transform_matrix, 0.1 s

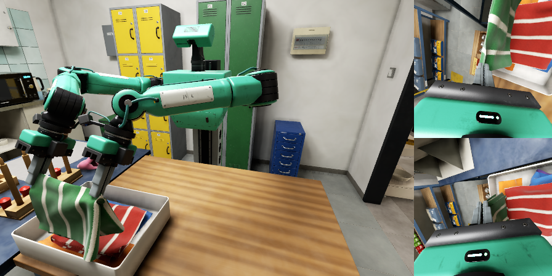R 794 -206 230, 49 -22 -84, -87 0 -50, 3. L 796 -4 237, 49 -20 -85, -86 0 -50, 2. Base. Camera 1081 338 516, -89 -25 -38, -27 96 0
right matrix: -0.109 -0.866 0.488 0.794 -0.976 -0.001 -0.219 -0.206 0.190 -0.500 -0.845 0.230; gripper: 0.003
left matrix: -0.100 -0.864 0.493 0.796 -0.979 -0.003 -0.204 -0.004 0.178 -0.503 -0.846 0.237; gripper: 0.002
base: 0.000 0.000 0.000

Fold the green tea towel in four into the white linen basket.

right matrix: -0.100 -0.867 0.489 0.792 -0.977 -0.008 -0.215 -0.206 0.190 -0.499 -0.845 0.230; gripper: 0.000
left matrix: -0.092 -0.862 0.499 0.791 -0.981 -0.007 -0.194 -0.004 0.171 -0.507 -0.845 0.236; gripper: 0.000
